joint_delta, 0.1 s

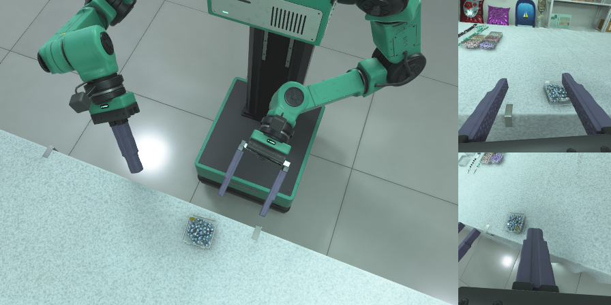R joints 12 42 -2 117 -115 73 16, 483 -127 897, 56 49 -67, 28 -87 -41, 0. L joints -17 27 -41 122 -62 -45 -95, 457 86 847, 97 -8 -22, -4 -98 17, 80. Torso joints 669. Camera 671 155 1579, -37 -17 -91, -37 93 -2

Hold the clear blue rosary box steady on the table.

R616448399419487571554500 L551381422409494397422500
